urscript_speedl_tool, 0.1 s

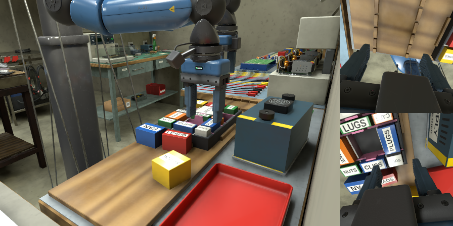R 73 187 512, 0 100 0, 79 0 -61, 58. L 190 150 836, 0 100 0, -57 0 -82, 94. Base. Camera 281, -1 34 94, 100 3 0

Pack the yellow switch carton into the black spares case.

speedl(in_tool([-0.210, 0.034, 0.019, 0.00, 0.01, 0.23]), a=5) # right
rq_move(96) # right
speedl(in_tool([0.000, 0.000, 0.000, 0.00, 0.00, 0.00]), a=5) # left
rq_move(0) # left
set_base([0.000, 0.000, 0.00])
